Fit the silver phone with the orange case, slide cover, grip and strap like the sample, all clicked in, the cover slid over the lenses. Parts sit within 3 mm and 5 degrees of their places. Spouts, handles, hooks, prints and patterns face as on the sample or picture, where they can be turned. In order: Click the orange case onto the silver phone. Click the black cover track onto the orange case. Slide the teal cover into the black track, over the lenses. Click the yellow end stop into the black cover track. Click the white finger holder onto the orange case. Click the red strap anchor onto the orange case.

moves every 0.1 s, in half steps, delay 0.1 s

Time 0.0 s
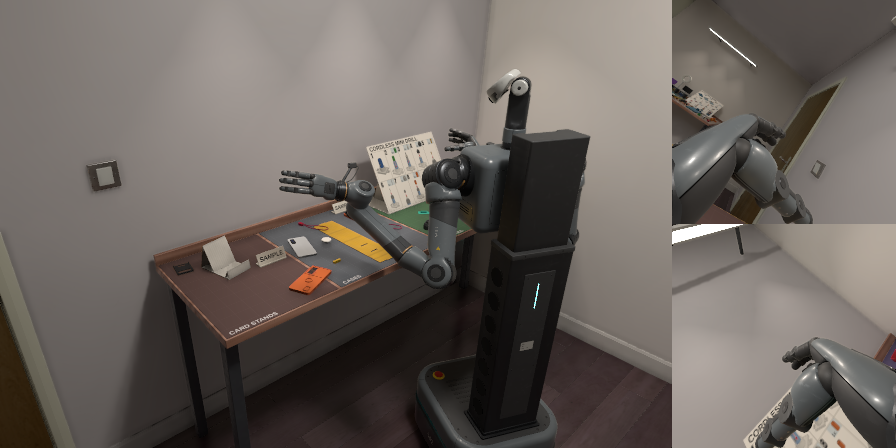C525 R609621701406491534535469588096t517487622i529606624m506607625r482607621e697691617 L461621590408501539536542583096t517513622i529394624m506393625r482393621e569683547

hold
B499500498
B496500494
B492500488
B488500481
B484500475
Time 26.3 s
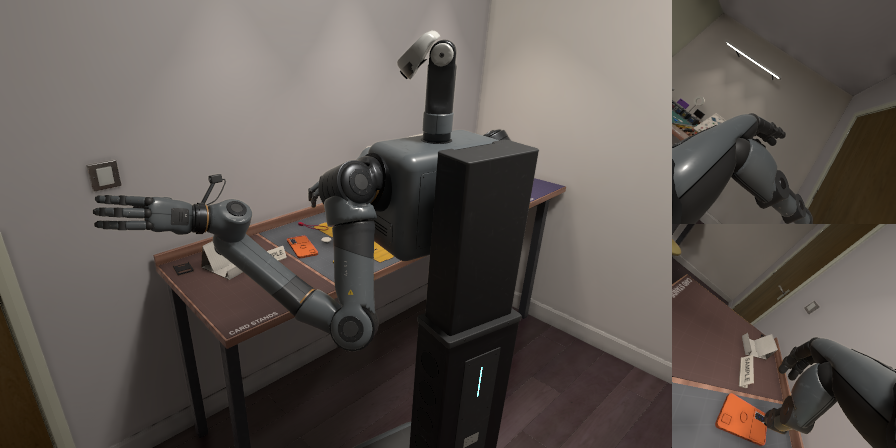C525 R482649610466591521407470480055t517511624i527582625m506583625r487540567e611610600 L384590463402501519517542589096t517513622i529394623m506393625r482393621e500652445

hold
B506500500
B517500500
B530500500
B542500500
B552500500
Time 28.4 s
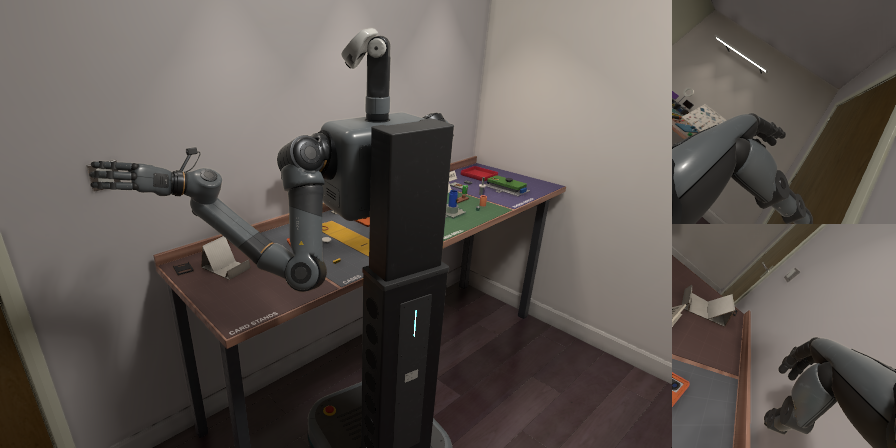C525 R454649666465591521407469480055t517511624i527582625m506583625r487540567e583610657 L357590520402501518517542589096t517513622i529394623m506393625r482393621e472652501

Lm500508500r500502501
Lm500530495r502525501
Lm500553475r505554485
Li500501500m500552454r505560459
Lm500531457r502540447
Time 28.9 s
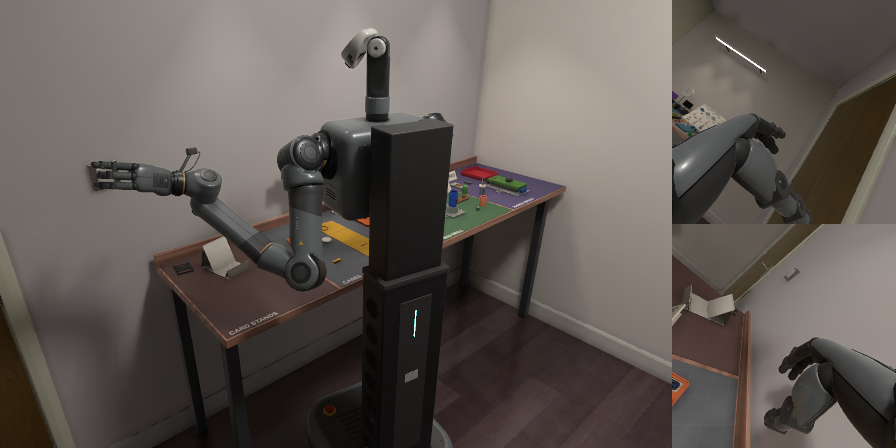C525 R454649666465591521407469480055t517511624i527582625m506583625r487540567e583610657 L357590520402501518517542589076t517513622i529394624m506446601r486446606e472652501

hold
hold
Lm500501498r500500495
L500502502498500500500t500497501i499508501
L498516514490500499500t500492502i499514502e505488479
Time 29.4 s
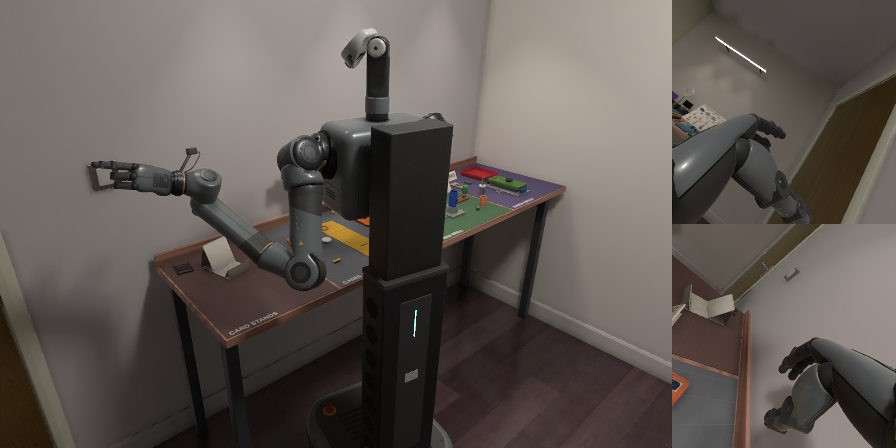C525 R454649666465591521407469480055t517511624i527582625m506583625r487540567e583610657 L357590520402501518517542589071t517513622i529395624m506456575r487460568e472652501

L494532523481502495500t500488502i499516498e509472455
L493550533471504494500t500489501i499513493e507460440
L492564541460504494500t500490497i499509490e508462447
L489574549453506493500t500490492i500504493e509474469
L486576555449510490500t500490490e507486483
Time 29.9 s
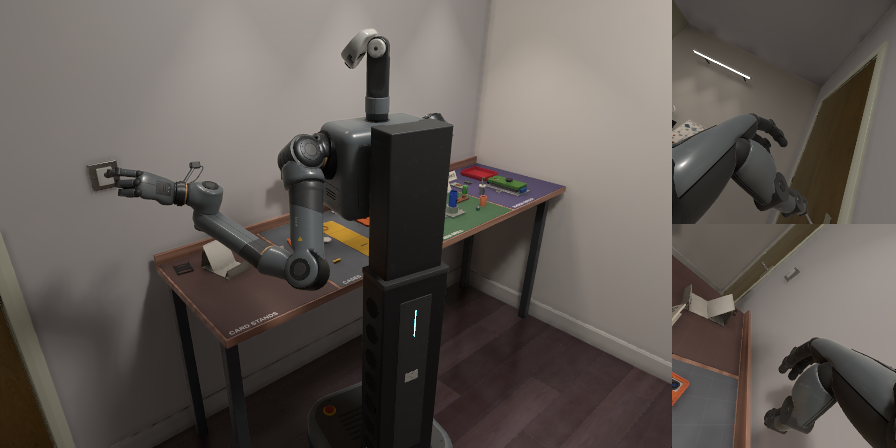C525 R454649666465591521407469480055t517511624i527582625m506583625r487540567e583610657 L355605530403512519522567571041t517495621i527418616m506456575r487460567e474644490

L488576555447512490500t500490499i500506498m500500499r500500499e499484480
L488572551447512490500t500502502i500501499m500500499e490478472
L489568549449514490500t500500496m500499500
L489568549449518488500t500497497i500502500m500500499
L489564549449520488500t500500496i500499500m500500501
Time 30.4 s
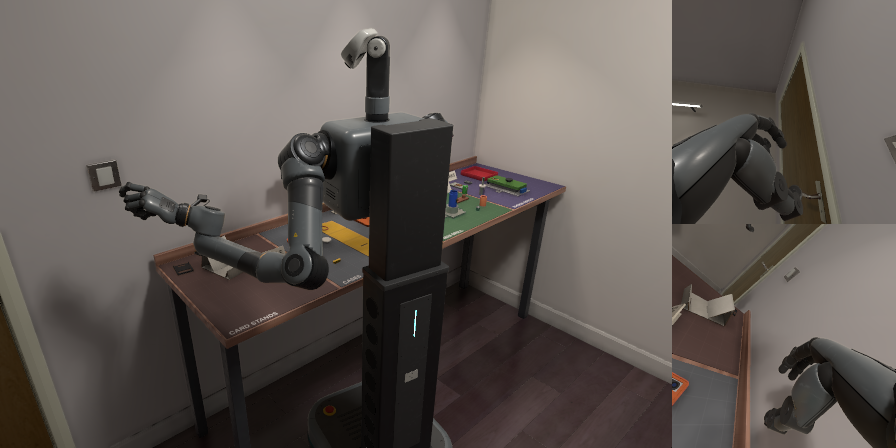C525 R454649666465591521407469480055t517511624i527582625m506583625r487540567e583610657 L351626544407531519535589528034t517488615i527420614m506456574r487460566e471639484

L491560545449520490500t500499500i500501499
L491558545451522491500t500496500i500504499m500500498r500499498
L492556543451524489500t500501498i500498500m500500501r500500501e459466476
L492552541451524489500m500500501r500500501e457464477
L494550542453526489500m500500501e454464481
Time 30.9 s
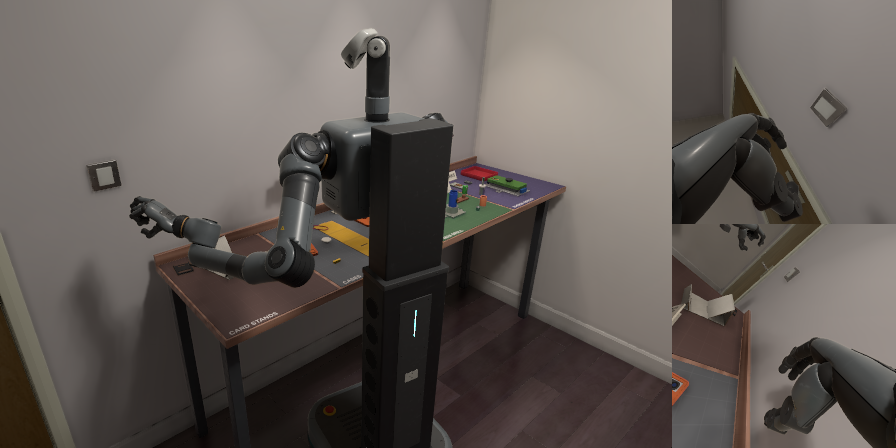C525 R454649666465591521407469480055t517511624i527582625m506583625r487540567e583610657 L349642556414548519544587476033t517488613i527420614m506456575r487460566e461631477

L496548542455528489500
L496548540455530489500
L496544538457532490500
L496542538457534490500
L499542536459534490500e430440498
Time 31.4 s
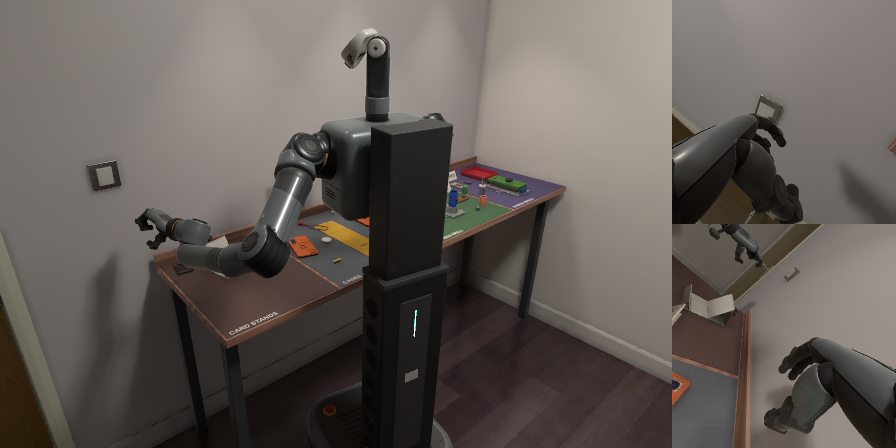C525 R454649666465591521407469480055t517511624i527582625m506583625r487540567e583610657 L348655567424562518539566436035t517489613i527418614m506456575r487460567e446620475

L501540535461534490500
L503540535461538488500
L503538533463538488500
L505536533465540489500
L507536533465540489500
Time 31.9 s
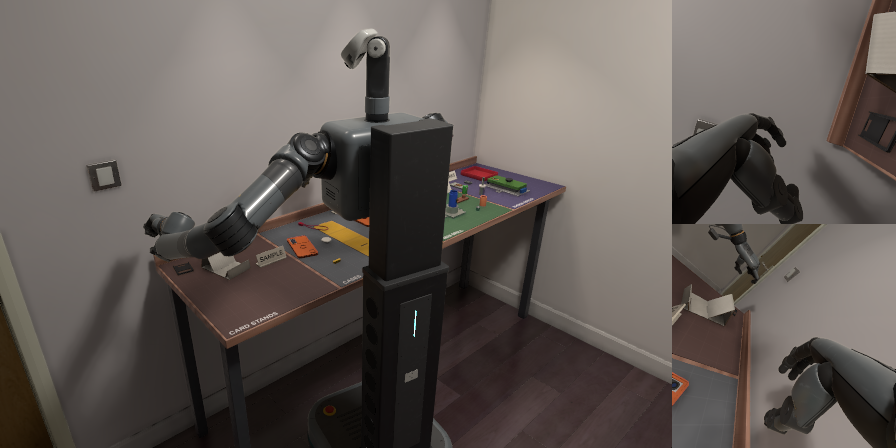C525 R454649666465591521407469480055t517511624i527582625m506583625r487540567e583610657 L350668577438577517511530405035t517489613i527418614m506456575r487460567e430611479

L509538532467542489500
L512536530468544487500
L514536530470544487500
L514536530472544488500
L518536529475546488500
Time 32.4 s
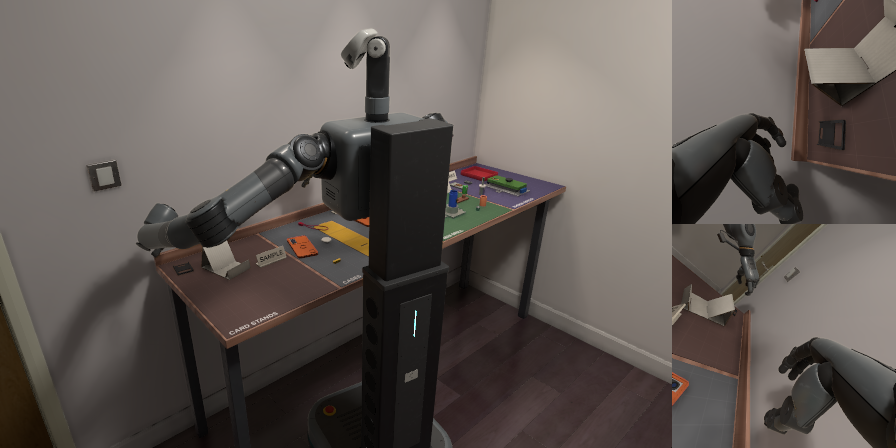C525 R454649666466591521407470480055t517511624i527582625m506583625r487540567e583610657 L353677584452586515477504403035t517489613i527418614m506456575r487460567e418611491

L518534527475548488500
L520536525477548489500
L522534526479548489500
L523530524483542489500
L517524519487534490500
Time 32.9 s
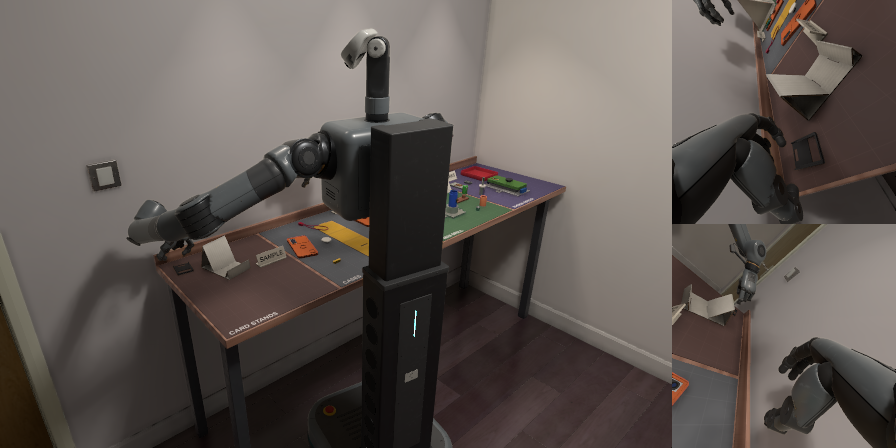C525 R453649666466591521407470480055t517511624i527582625m506583625r487540567e583610657 L359688592469594514434489426035t517489613i527418614m506456575r487460567e408615507

L514518512491524493500
L511510508494516497500
hold
hold
L500502500498500498500
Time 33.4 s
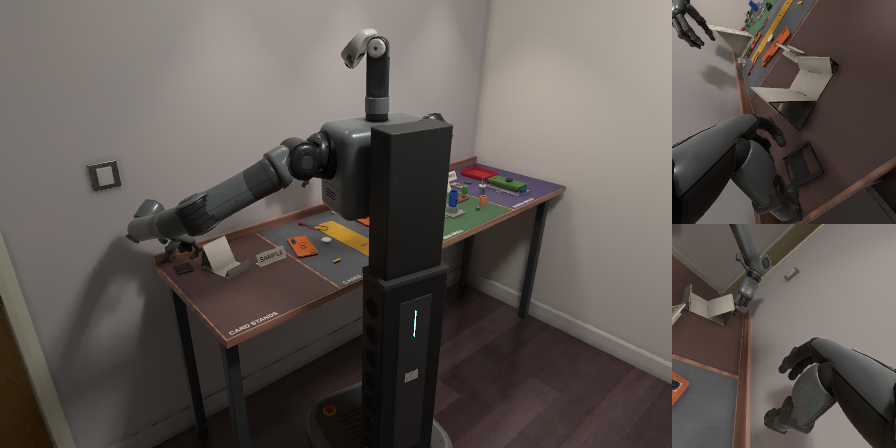C525 R454649666466591521407469480055t517511624i527582625m506583625r487540567e583610657 L362691594474596513424488436035t517489613i527418614m506456575r487460567e406616512

L498514502494500487500
L497526506488500474500
L497530508484502469500
L497530508484502471500
L499526506489500480500
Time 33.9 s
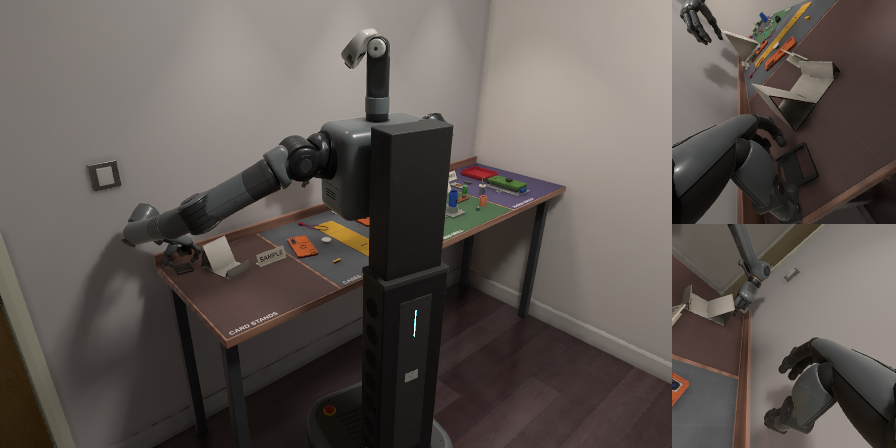C525 R453649666466591521407470480055t517511624i527582625m506583625r487540567e583610657 L361696594492600505422497438035t517489613i527418614m506456575r487460567e404621529

L502520502494500489500
L500512498497500495500
L500508500t500497496i500503496
L500508500t500497500i500503500r500500499
L500508500t500495499i499505499m500500497r500500497
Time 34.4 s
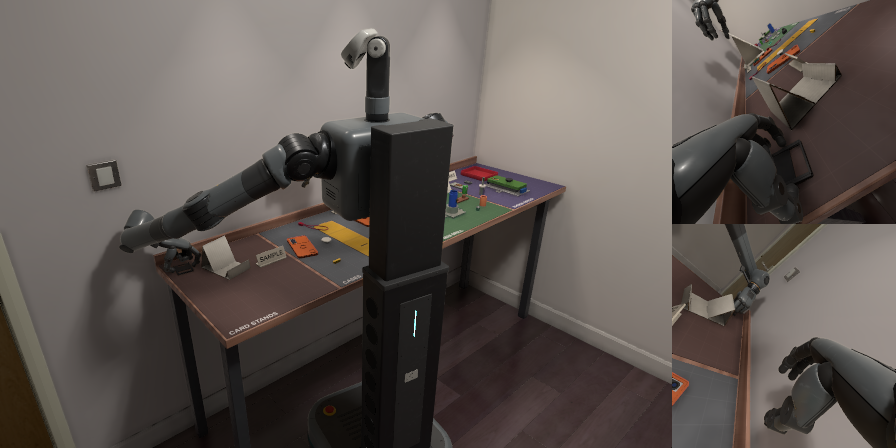C525 R454649666465591521407469480055t517511624i527582625m506583625r487540567e583610657 L362701595500600500422500438033t517488611i527420612m506456575r487460567e404623535

L500506500i500504500
L500510500t500496499m500500497r500500497
Lm500500497r500500497
L500510500m500500497r500500497
hold
Li500503499m500500497r500500497
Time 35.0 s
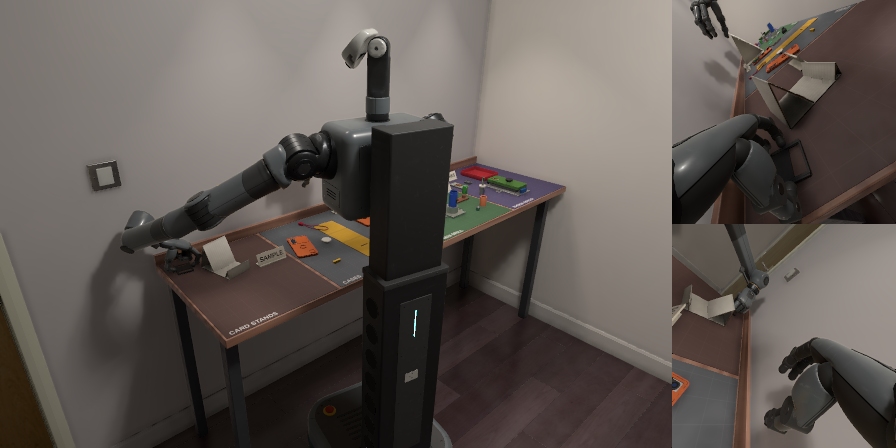C525 R454649666465591521407469480055t517511624i527582625m506583625r487540567e583610657 L362701595500600500422500438031t517487610i527421612m506456569r487460561e404623536

L498510498
hold
Lt501496499i500504499m500500498r500499499
hold
L500506500
L500498500
L498488500
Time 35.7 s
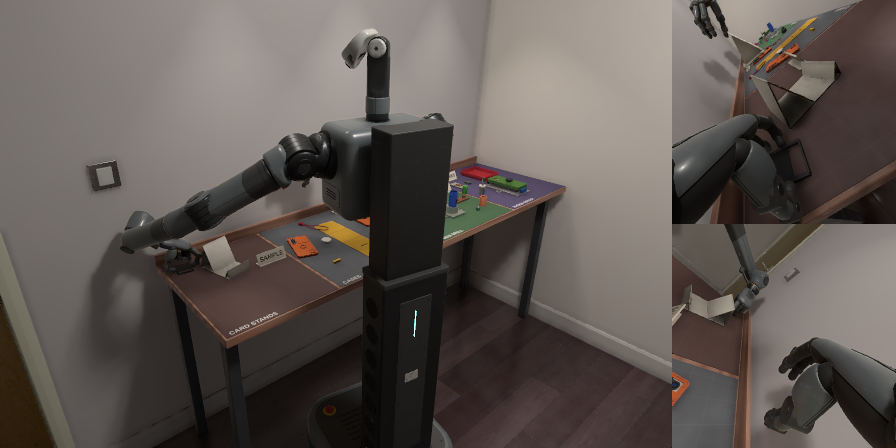C525 R454649666465591521407469480055t517511624i527582625m506583625r487540567e583610657 L362701595500600500422500438031t517486609i527421611m506456566r487459558e404623536

L498476500
R502500500 L500466500
R510502501 L499456506507504505500
R518504503500502500500 L498446514515508510500
R523506506500504500500 L505428521518516517500
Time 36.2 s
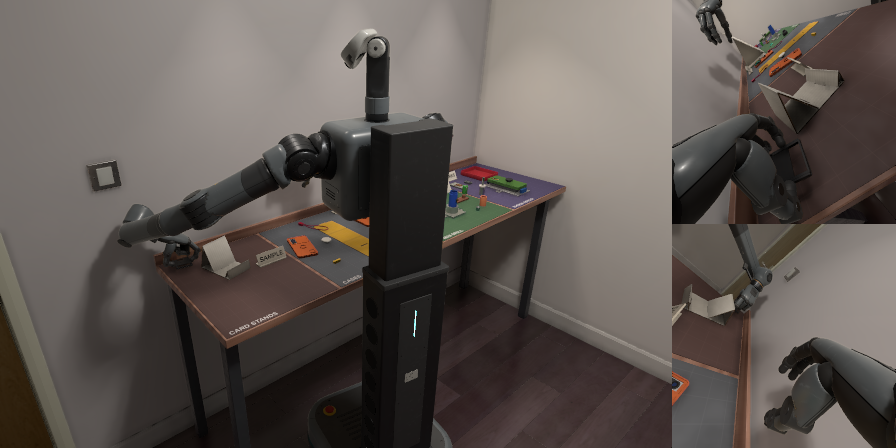C525 R455649666466591521407469481055t517511624i527582625m506583625r487540567e585610657 L361691597496600505420500440031t517486609i527422611m506456566r487459558e403619529

R529510508498504500500 L516416529521524521500e497472453
R533512511498506500500 L537416536521532521500
R535512511500506498500 L557426541515536520500
R533514511500504498500 L573440541509540520500
R533514511498504498500 L583454541506544517500
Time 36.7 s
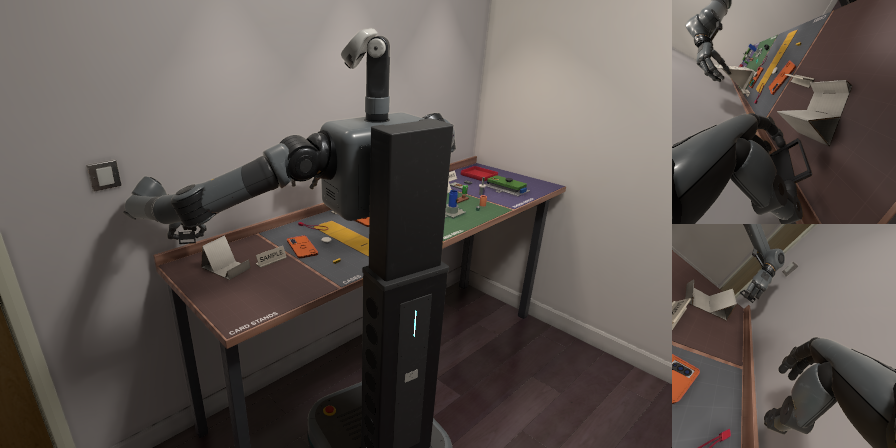C525 R463652669467592522406470485055t517511624i527582625m506583625r487540567e592610654 L370672606482596523408492463031t517486609i527422611m506456566r487459558e402611519

R531512511498506500500 L591468540502544514500
R527510510500506500500 L595478538498544512500
R525510508 L596488535494544511500
R525510508500504500500 L598496535495542509500
R525510508498504500500 L598504535493542509500
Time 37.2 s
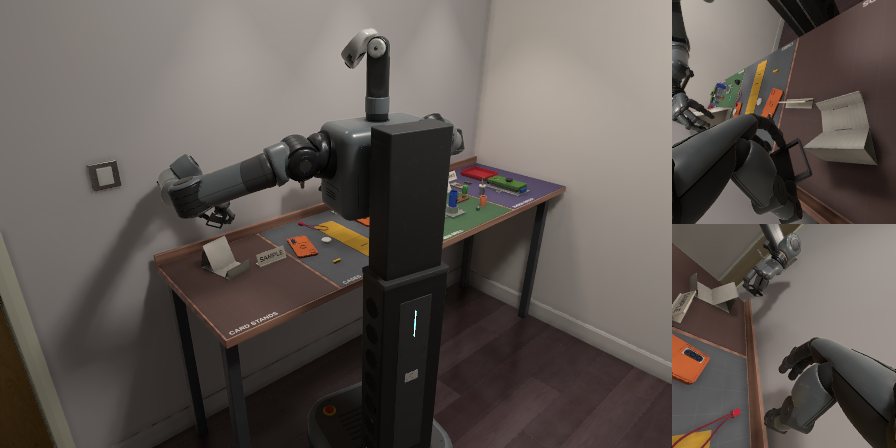C525 R471655672469592523405470489055t517511624i527582625m506583625r487540567e599610651 L396665616480593530402478503031t517486609i527422611m506456566r487459558e400609525

R523508507498504498500 L598510533493542507500
R523510507 L598514533493540507500
R523510507500504500500 L598520533491540507500e508536570
R521508507500504500500 L596526533491540505500
R521508507 L596530533491540505500
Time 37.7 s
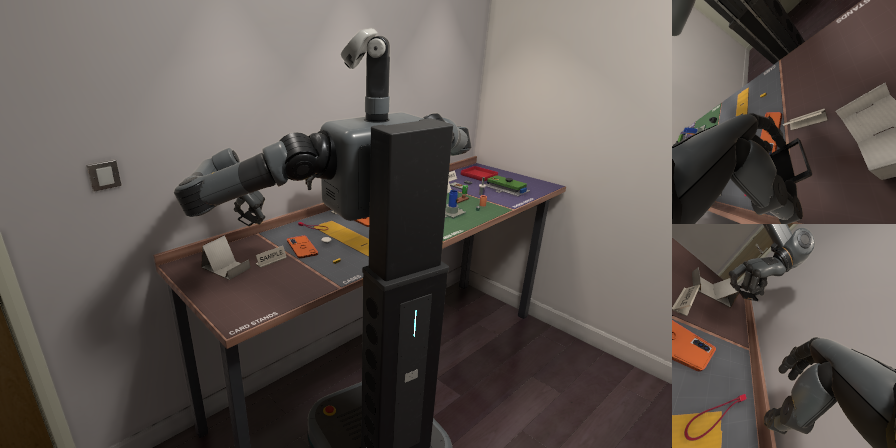C525 R477658674470592524405471493055t517511624i527582625m506583625r487540567e603609649 L423669625485594530413473542031t517486609i527422611m506456566r487459558e401617542

R521508507500504500500 L594534532493540505500
R521508507 L590538532493540503500
R521508507500504498500 L589544529493538503500
R521508507 L587546529493536503500
R519508505498502500500 L575544527494532501500
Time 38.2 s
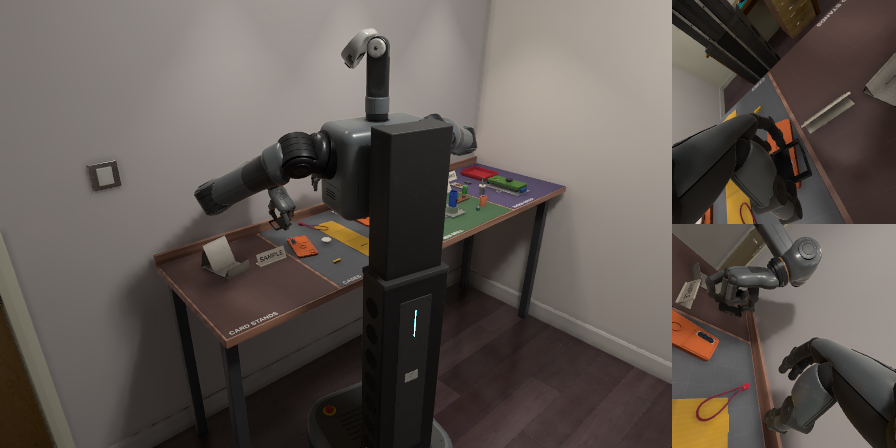C525 R483660676472593525404472496055t517511624i527582625m506583625r487540567e607608647 L448680634492596528436474572031t517486609i527422611m506456566r487459558e409624564

R516506504498502500500 L559538523496528501500
R510502503500502500500 L540528514498520500500
R506502501 L525518508500510500500
L512510504500504500500
hold
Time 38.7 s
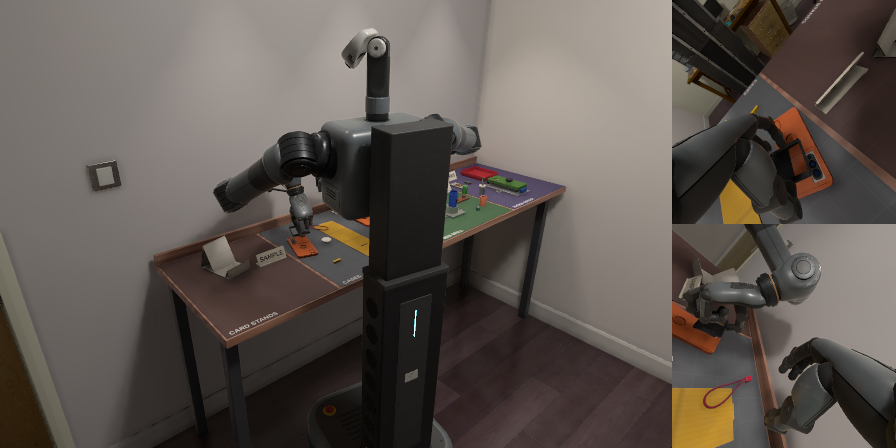C525 R486661677472593525404471498055t517511624i527582625m506583625r487540567e609607646 L461688639496597526451476584031t517486609i527422611m506456566r487459558e416627574

hold
hold
L493510503488500496500
L489524508475500494500
L488530510471500494500
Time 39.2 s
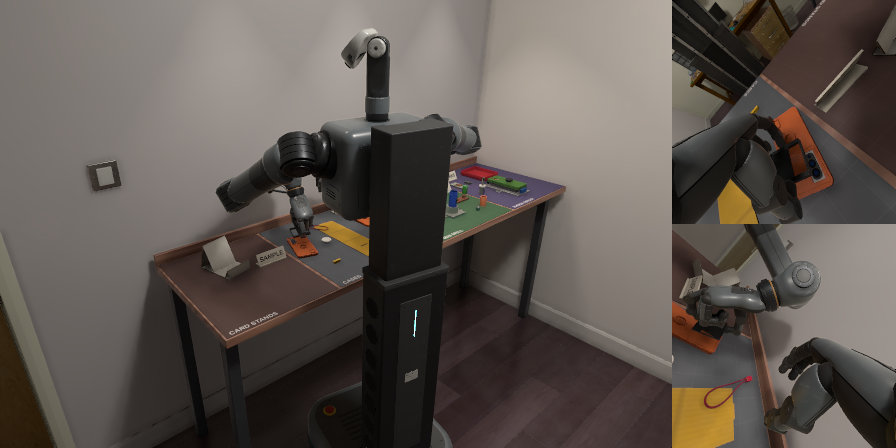C525 R486661677472593525404471498055t517511624i527582625m506583625r487540567e609607646 L459692639499599514451488586031t517486609i527422611m506456566r487459558e419627578

L488532510472500496500
L491526507480500497500
L496520501488500498500
L498512500
L500508500t500497500i500503499r500499500
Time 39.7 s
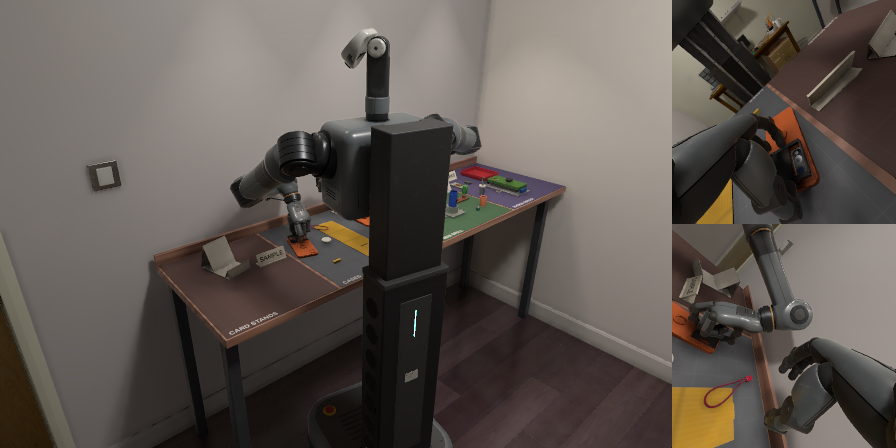C525 R486661677472593525404471498055t517511624i527582625m506583625r487540567e609607646 L458697640502600500451501587031t517486609i527422611m506456566r487459558e426628585

L500506500t500499500i500501500
L500504500t500501501i500499501r500501500
L500502500t500502502i500498503r500501500
L500498500t500502503i500497504
L500490500t500502503i500497504
L500482500t500499500i500501499
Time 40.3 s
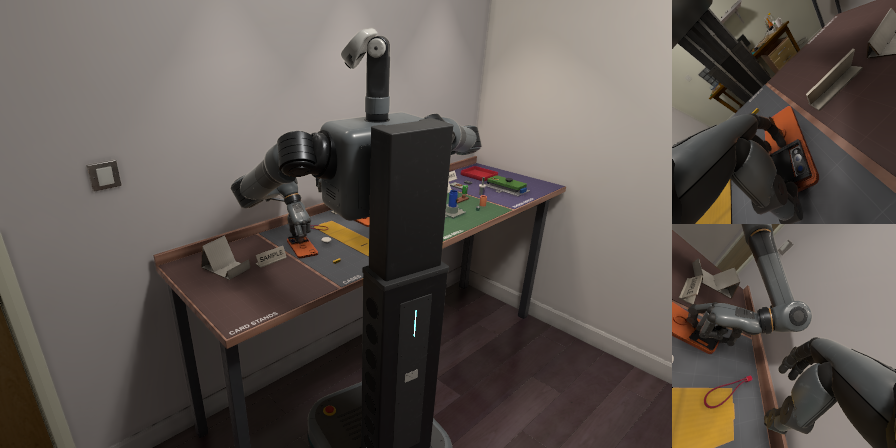C525 R486662677472593524404471498055t517511624i527582625m506583625r487540567e609607646 L458697640502600500451501587034t517488612i527419615m506456566r487459558e426628585

L504484501500500502500t500499499m500500503r500500503
L508492501499498504500t500498496i500502496m500500509r500501508
Lt500499500i500501500
L502504500t500497500i500503500m500500504r500500503
L500506500t500496498i500504498m500500502r500500502
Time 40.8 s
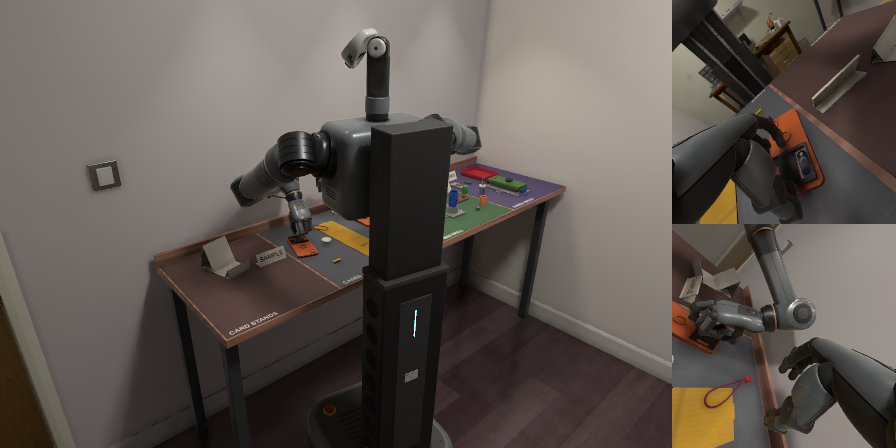C525 R486662677472593525404471498055t517511624i527582625m506583625r487540567e609607646 L459695641500600500450500587031t517486611i527421612m506456574r487460566e426627585

L498506500i500503497
L500506500i500502497
L500506500t500498499i500503499
L500508500t500499499i500502499
L498512498t500497499i500504499m500500498r500499498
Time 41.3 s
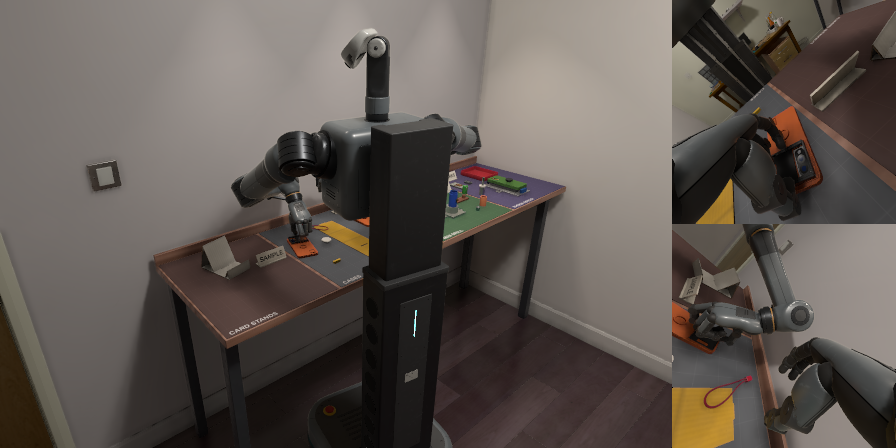C525 R486662677472593525404471498055t517511624i527582625m506583625r487540567e609607646 L459697641500600500450500587023t517481607i526427608m506456575r487460567e426628586

L498514498t500499500i500500501m500499500r500499500
L498516498t500498500i500502500m500500499
L496520497t500497500i500503500m500500497r500500497
L496524497r500500497
L496522499500500500500m500500497
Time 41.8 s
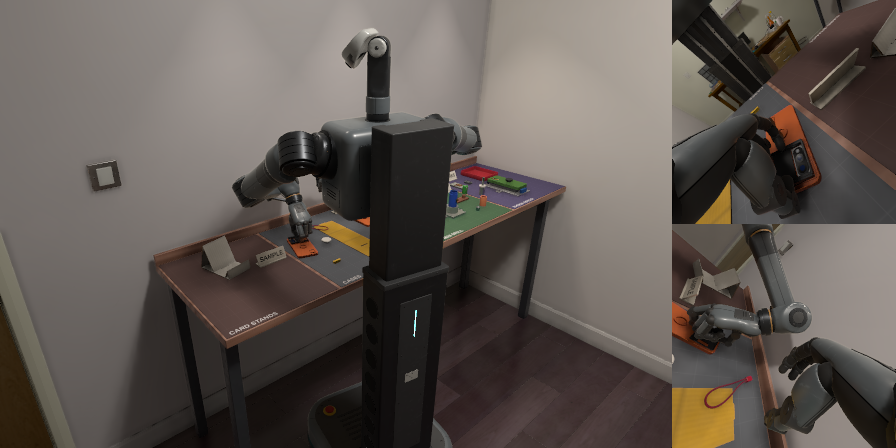C525 R487661677472593525404471498055t517511624i527582625m506583625r487540567e609607646 L459698641500600500450500587021t517480606i526428607m506456572r487459564e427628586

Lm500500497r500500497
hold
Lm500500497r500500497
hold
Rt499498500i500504500m500495498 Lt500499501i500503501m500500497r500499498
Rt500491500i501511501m500482489
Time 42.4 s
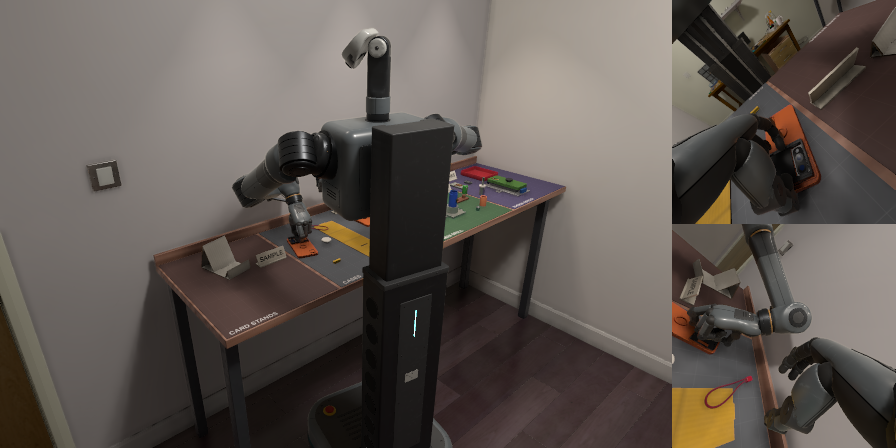C525 R487661677472593525404471498056t517510624i527584625m506580623r487540567e609607646 L459698641500600500450500587019t517478606i526428606m506456566r487459559e427628586

Rt500482499i502517500m500468473
Rt500481498i501516499m500468462
Rt500485498i501512498m500480463
hold
Rt500496499m500499491
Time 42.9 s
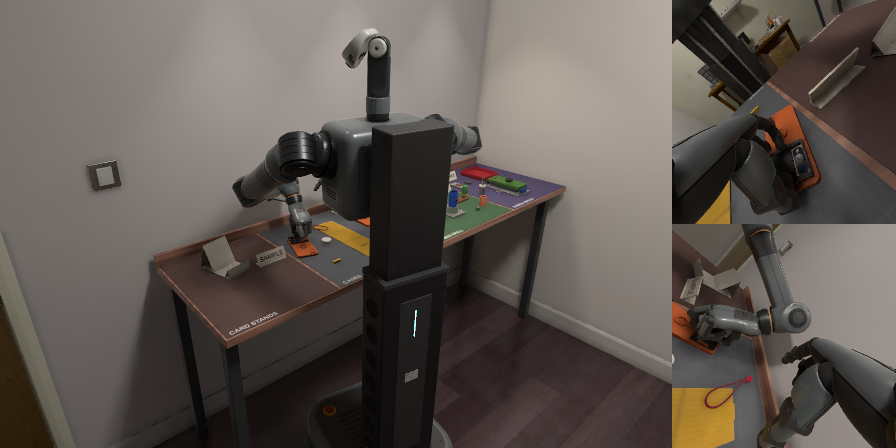C525 R487661677472593525404471498070t517488622i529605624m506544578r487540567e609607646 L459698640500600500450500587019t517478606i526429606m506456566r487458559e427628586

Rm500500497
Rt500502501i500498501 L496518499r500500499
Rt500508502i499492501 L498506500t500501502i500501502m500500502r500500501
Rt500513502i499488501 L498492500t500503502i500499502m500500506r500501505
Rt500512501i499490500 L498476502t500505501i500496502m500500509r500502507
R504500501500502500500t500509500i499493498 L500462502r500501507
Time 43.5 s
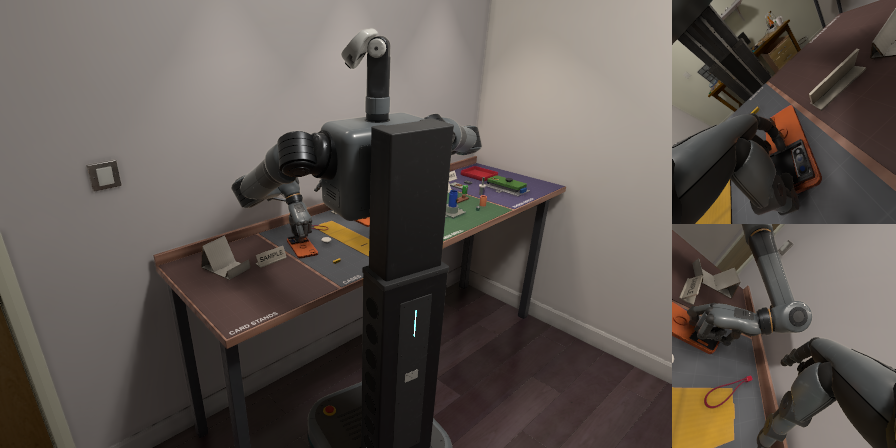C525 R486662678472593524404471498057t517495624i528594626m506544575r487540567e609607646 L458697640500600500450500587020t517479607i526429608m506456569r487459562e425628585

R524502500502512500500i499493493 L502466498504500501500t500502500
R549508499504522503500i499489486 L501476494510498503500e485502482
R572516505503532507500t500501496i499489485 L497480493514496504500
R587520511501540506500t500506492i499490490 L497480491514496504500
R595524516501544508500t500512484i499490496 L493480491514496504500
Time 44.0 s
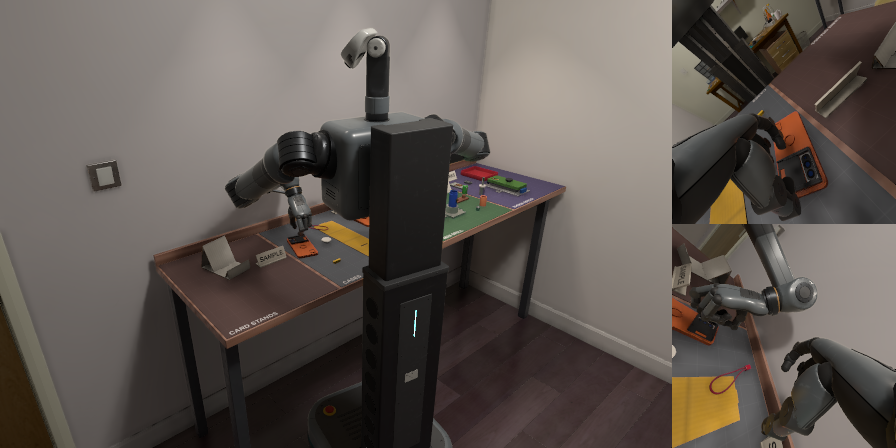C525 R501664680476592532407468520038t517506621i527577610m506544575r487540567e620614632 L458688640497600509448491585025t517482607i526426609m506456575r487460567e420627580

R596522520501544510500t500511486i499490499 L493482491516496504500
R597522525499546510500t500509491i499489500 L492486489516494504500
R599522527497546508500t500510497i499495500 L492486489514494504500
R599522529495546509500t500512499i499495500 L490490488512496504500
R599522531495546509500t500510500 L490492488512496502500
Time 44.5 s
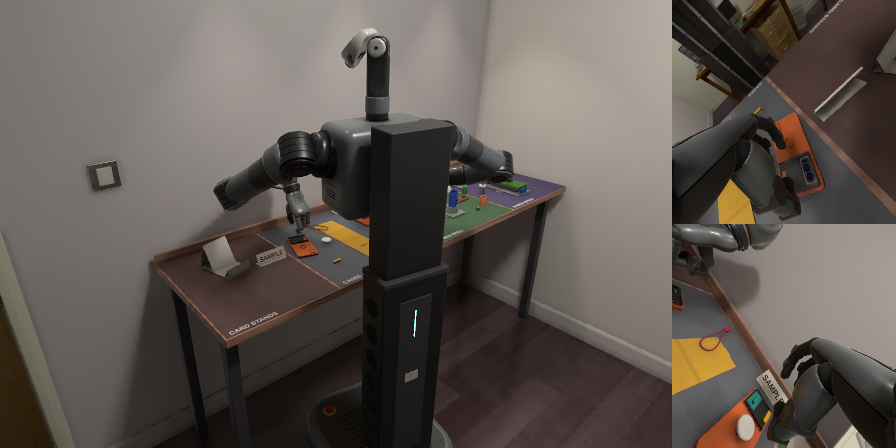C525 R529670687482591538427462557015t517523608i526564609m506544575r487540567e630624606 L455684637492597523445477581025t517482607i527426609m506456575r487460567e414626572

R600522533495548509500t500503500i500499499 L490492486512494502500
R600522533495548509500t501499499i500495498m500500498r500500499 L488494486510494501500
R598524533495548509500t500497500i500499500m500500499r500500501 L488496486510494499500
R598528533493550509500t500503500i500500501r500500501e481534449 L488496486508494499500
R599528531491550509500m500500501r500500501 L486496486508494499500
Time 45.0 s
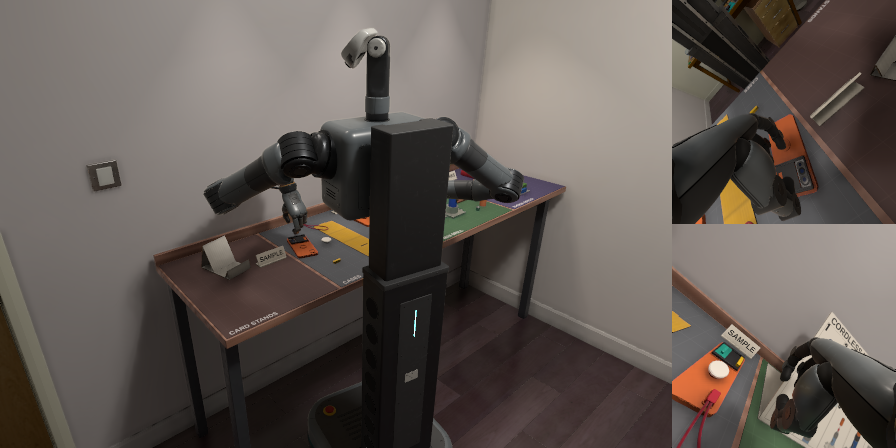C525 R557677695491592537464462585010t517526607i525561608m506544574r487540567e627633587 L452682634490594532441469575025t517482607i527426609m506456575r487460567e409625563

R599530529491552509500t500504500 L486498486506494499500
R599534527491554507500t501503498i500496498m500500499r500500498 L486498486504494499500
R593534524493554507500t500501500i500501500m500499500r500500499 L486500486505494497500
R580532518493548505500i500501500m500500501 L488500488503494496500
R565532510493540503500m500500501e468528497 L489498490501494496500
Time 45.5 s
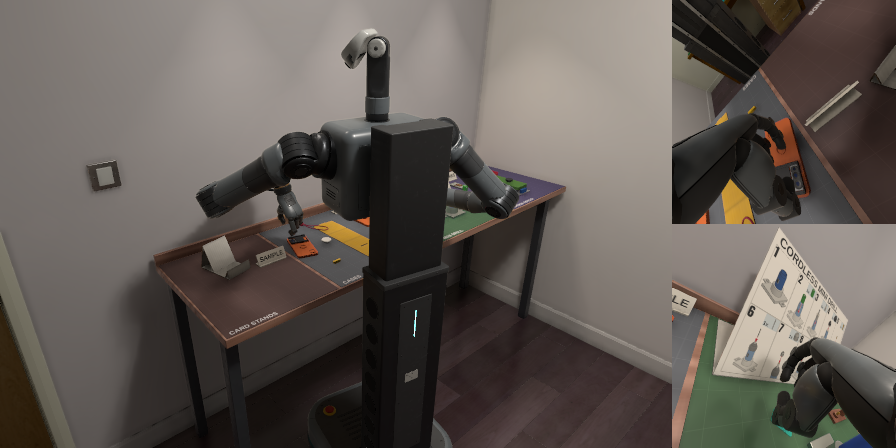C525 R581685701499595532506468595005t518531607i525561608m506544574r487540566e618643581 L449682631490593535437466570025t517482607i526426609m506456575r487460567e406624555

R544524506496530501500e478518501 L493498495
R526516504498518500500 L496500497498498498500
R512508502500508500500 L498500498
hold
hold
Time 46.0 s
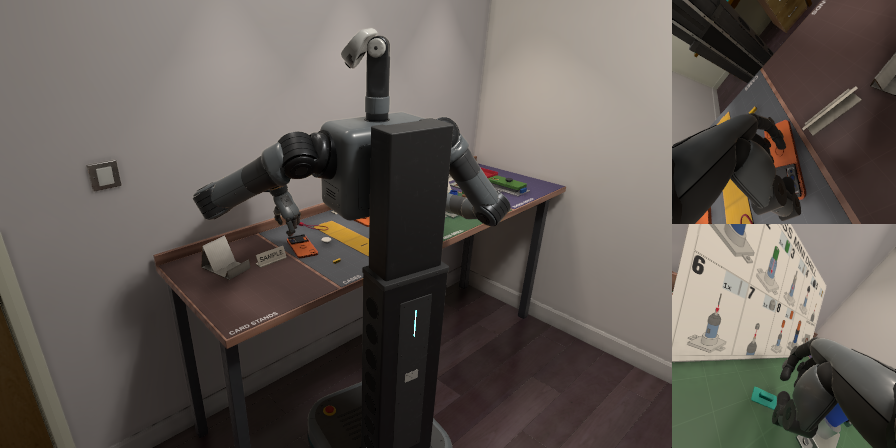C525 R589690701504596529524471593006t517530608i525562609m506544575r487540566e615645581 L447682629491593535434468568025t517482607i527426609m506456575r487460567e406624554

hold
R501514508486502502500
R503528519471502504500
R503536523465502505500
R503538519467502505500
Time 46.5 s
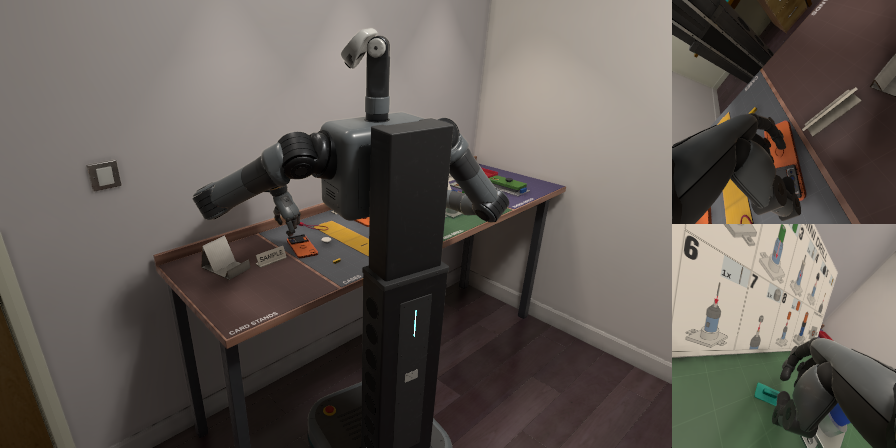C525 R589695704501599512526488596006t517530608i525562609m506544575r487540566e616644590 L447682629491593535434468568025t517482607i526426609m506456575r487460567e406624554

R502530512477502505500
R503520507486502502500t500503500i500498500
R502514500t500505500i500495500
R500510500t500505500
Ri500495500
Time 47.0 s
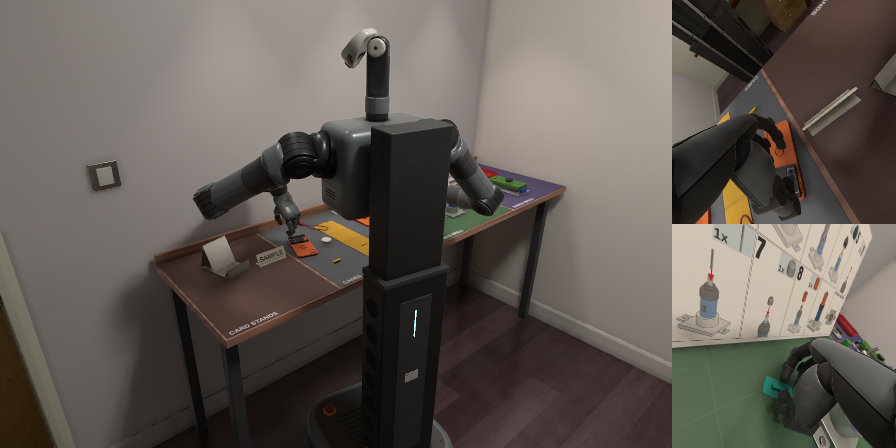C525 R589701705499600499527501596000t517535608i525558609m506544575r487540566e616644597 L447682629491593535434468568025t517482607i527426609m506456575r487460567e406624554

Rt500502500i500495500
Rt500503500i500495500
Rt500503500i500495500
Rt500499500i500499500
Rt501502498i500498498m500500499r500500499
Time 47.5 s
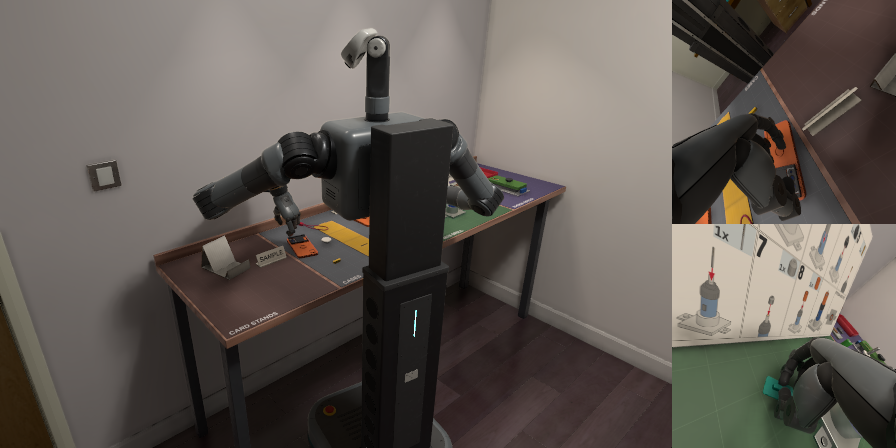C525 R589701705499600500526501596000t517536608i524553610m506544575r487540566e615644597 L447682629491593535434468568025t517482607i526426609m506456575r487460567e406624554

Rt501503497i500497497m500500497r500500497
hold
Rt501504498i500496498m500500497r500500497 Lt500503500i500497500
R498492500m500500497r500500497 Lt500508507i501492507
R496484499m500500497 Lt500512513i501486514
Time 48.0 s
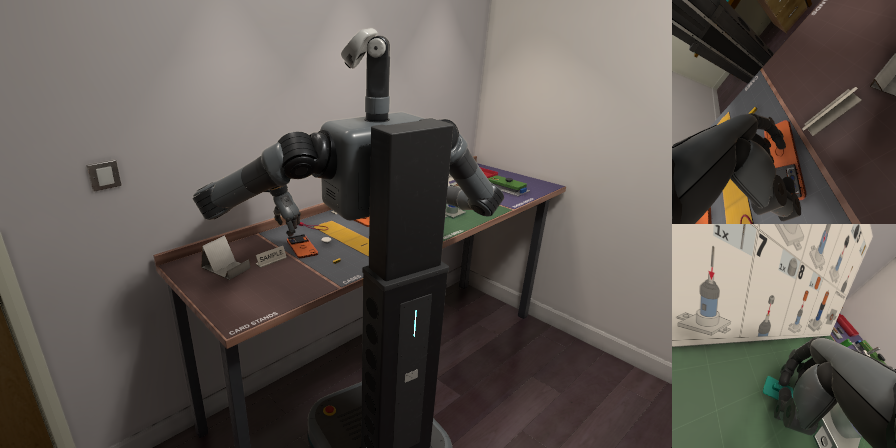C525 R589700705499600500527501596000t517536607i524553609m506544571r487540562e616644597 L447682629491593535434468568032t517487611i527420613m506456575r487460567e406624554

R496476499m500500497r500500497 Lt500515514i501485514
R496470497502498500500 Lt500517509i501484508
R487468492508490501500m500500497r500501498 L504502499501494496500
R472470484516480502500 L509502497501486494500t500506502
R450466470522470503500e519488452 L511504496501478490500
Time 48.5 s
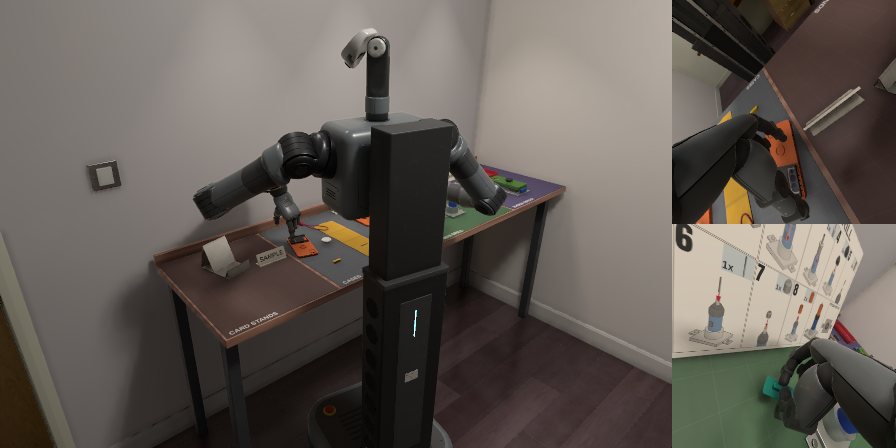C525 R585692703498600508517492598000t517536607i524553609m506544567r487541559e618642593 L449682629491594534429470563061t517506624i528401625m506456575r487460567e406624553

R429464459526464504500m500501498r500501499e518486446 L513504496502474488500t500501500
R418466453524460502500e513488451 L515504494502474488500
R412472451520460501500e510492463 L515504496501474490500
R408478452516460498500e508492475 L514504498503476490500
R408482452512462498500 L514502498503480490500
